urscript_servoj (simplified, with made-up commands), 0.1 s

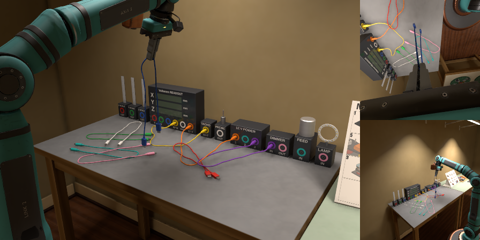R joints -14 -4 79 21 108 -95, 540 199 390, -15 31 -94, -90 -43 0, 3. Camera 23 -783 561, 50 80 -34, 84 -54 -3
servoj([-0.2484, -0.0632, 1.3701, 0.3613, 1.8807, -1.6593])
rq_move(248)

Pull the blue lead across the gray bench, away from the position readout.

servoj([-0.2484, -0.0635, 1.3711, 0.3610, 1.8799, -1.6595])
rq_move(254)
